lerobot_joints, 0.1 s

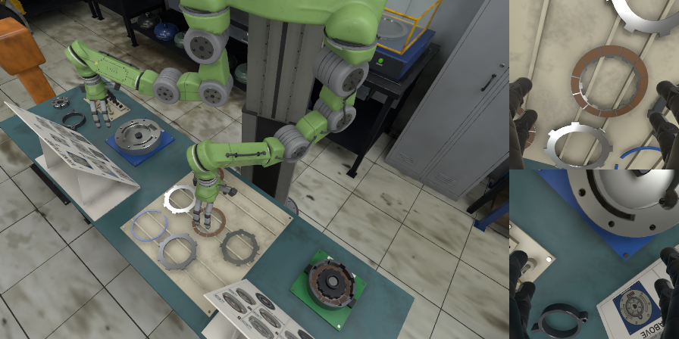R joints 81 -6 76 41 124 143 17, 154 -644 110, 0 0 -100, 89 45 0, 126, tips 18 -74 147, 18 74 147, -18 74 147, -18 -74 147. L joints -42 -13 64 62 117 151 -21, 389 -73 78, 0 2 -100, 100 0 0, 123, tips 19 69 146, 18 -70 147, -18 -70 146, -18 69 147. Torso joints 780. Base. Camera 827 187 917, -60 -17 -78, -33 94 5
{"right_j1.pos": 80.8, "right_j2.pos": -6.4, "right_j3.pos": 75.9, "right_j4.pos": 40.8, "right_j5.pos": 124.3, "right_j6.pos": 142.5, "right_j7.pos": 16.8, "right_grip.pos": 100, "right_thumb_x.pos": 18.5, "right_thumb_y.pos": -73.9, "right_thumb_z.pos": 146.7, "right_index_x.pos": 18.4, "right_index_y.pos": 73.7, "right_index_z.pos": 146.7, "right_middle_x.pos": -18.4, "right_middle_y.pos": 73.7, "right_middle_z.pos": 146.7, "right_ring_x.pos": -18.4, "right_ring_y.pos": -73.7, "right_ring_z.pos": 146.7, "left_j1.pos": -41.7, "left_j2.pos": -12.7, "left_j3.pos": 63.9, "left_j4.pos": 62.2, "left_j5.pos": 116.6, "left_j6.pos": 150.8, "left_j7.pos": -21.3, "left_grip.pos": 98, "left_thumb_x.pos": 18.7, "left_thumb_y.pos": 69.4, "left_thumb_z.pos": 146.2, "left_index_x.pos": 18.4, "left_index_y.pos": -69.8, "left_index_z.pos": 147.1, "left_middle_x.pos": -18.4, "left_middle_y.pos": -69.5, "left_middle_z.pos": 146.3, "left_ring_x.pos": -18.4, "left_ring_y.pos": 69.4, "left_ring_z.pos": 146.7, "t1.pos": 779.8, "forward.pos": 0.0, "left.pos": 0.0, "turn_left.pos": 0.0}

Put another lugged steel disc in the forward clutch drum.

{"right_j1.pos": 80.8, "right_j2.pos": -6.3, "right_j3.pos": 76.0, "right_j4.pos": 40.8, "right_j5.pos": 124.3, "right_j6.pos": 142.6, "right_j7.pos": 16.7, "right_grip.pos": 100, "right_thumb_x.pos": 18.5, "right_thumb_y.pos": -73.8, "right_thumb_z.pos": 146.7, "right_index_x.pos": 18.4, "right_index_y.pos": 73.6, "right_index_z.pos": 146.7, "right_middle_x.pos": -18.4, "right_middle_y.pos": 73.6, "right_middle_z.pos": 146.7, "right_ring_x.pos": -18.4, "right_ring_y.pos": -73.6, "right_ring_z.pos": 146.7, "left_j1.pos": -48.7, "left_j2.pos": -1.7, "left_j3.pos": 53.6, "left_j4.pos": 60.6, "left_j5.pos": 119.8, "left_j6.pos": 147.8, "left_j7.pos": -9.4, "left_grip.pos": 98, "left_thumb_x.pos": 18.7, "left_thumb_y.pos": 69.4, "left_thumb_z.pos": 146.2, "left_index_x.pos": 18.4, "left_index_y.pos": -69.6, "left_index_z.pos": 147.2, "left_middle_x.pos": -18.4, "left_middle_y.pos": -69.6, "left_middle_z.pos": 146.2, "left_ring_x.pos": -18.4, "left_ring_y.pos": 69.5, "left_ring_z.pos": 146.6, "t1.pos": 779.8, "forward.pos": -0.1, "left.pos": 0.1, "turn_left.pos": 0.0}
